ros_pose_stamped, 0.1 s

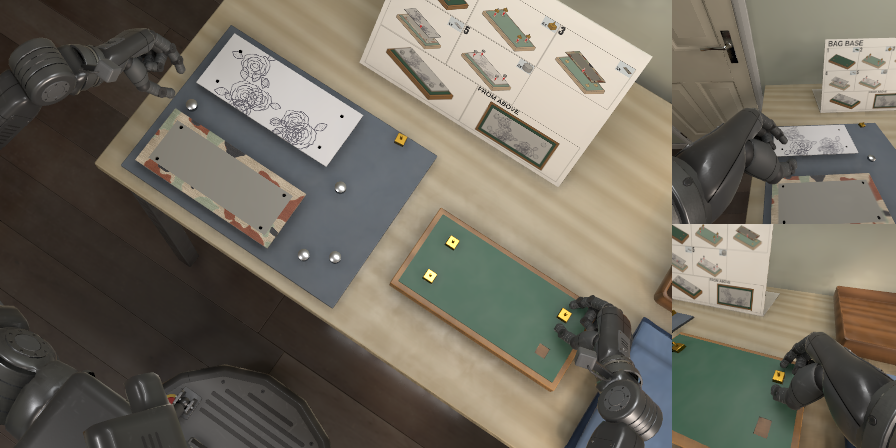R 589 -363 48, 4 57 -82, 100 -1 3, 18, tips 14 23 124, 16 68 126, 6 43 73, -10 40 65, -22 39 57. L 507 358 211, 16 -55 -82, -96 -27 0, 15, tips 15 -25 124, 15 -68 126, 7 -44 74, -10 -40 66, -21 -39 60. Base. Camera 165 -166 1498, 22 14 -97, 57 -82 1
right_pose: {position: {x: 0.5886, y: -0.3632, z: 0.0483}, orientation: {x: -0.676, y: -0.675, z: -0.222, w: 0.196}}
right_gripper: {position: 0.0177}
right_thumb: {thumb_x: 0.0144, thumb_y: 0.0229, thumb_z: 0.1241}
right_index: {index_x: 0.0156, index_y: 0.0682, index_z: 0.1256}
right_middle: {middle_x: 0.0059, middle_y: 0.0430, middle_z: 0.0733}
right_ring: {ring_x: -0.0099, ring_y: 0.0402, ring_z: 0.0651}
right_little: {little_x: -0.0217, little_y: 0.0394, little_z: 0.0575}
left_pose: {position: {x: 0.5069, y: 0.3580, z: 0.2109}, orientation: {x: 0.760, y: -0.576, z: 0.240, w: 0.180}}
left_gripper: {position: 0.0154}
left_thumb: {thumb_x: 0.0153, thumb_y: -0.0255, thumb_z: 0.1242}
left_index: {index_x: 0.0148, index_y: -0.0680, index_z: 0.1256}
left_middle: {middle_x: 0.0067, middle_y: -0.0438, middle_z: 0.0743}
left_ring: {ring_x: -0.0098, ring_y: -0.0400, ring_z: 0.0658}
left_little: {little_x: -0.0212, little_y: -0.0388, little_z: 0.0598}
base: {forward: 0.0000, left: 0.0000, turn_left: 0.000}

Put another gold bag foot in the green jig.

right_pose: {position: {x: 0.5935, y: -0.3520, z: 0.0681}, orientation: {x: -0.675, y: -0.675, z: -0.223, w: 0.196}}
right_gripper: {position: 0.0178}
right_thumb: {thumb_x: 0.0144, thumb_y: 0.0239, thumb_z: 0.1251}
right_index: {index_x: 0.0154, index_y: 0.0682, index_z: 0.1255}
right_middle: {middle_x: 0.0060, middle_y: 0.0435, middle_z: 0.0745}
right_ring: {ring_x: -0.0100, ring_y: 0.0403, ring_z: 0.0655}
right_little: {little_x: -0.0217, little_y: 0.0394, little_z: 0.0595}
left_pose: {position: {x: 0.5069, y: 0.3578, z: 0.2111}, orientation: {x: 0.760, y: -0.576, z: 0.241, w: 0.180}}
left_gripper: {position: 0.0155}
left_thumb: {thumb_x: 0.0150, thumb_y: -0.0248, thumb_z: 0.1250}
left_index: {index_x: 0.0147, index_y: -0.0678, index_z: 0.1256}
left_middle: {middle_x: 0.0066, middle_y: -0.0439, middle_z: 0.0745}
left_ring: {ring_x: -0.0098, ring_y: -0.0400, ring_z: 0.0657}
left_little: {little_x: -0.0209, little_y: -0.0388, little_z: 0.0599}
base: {forward: 0.0000, left: 0.0001, turn_left: 0.000}
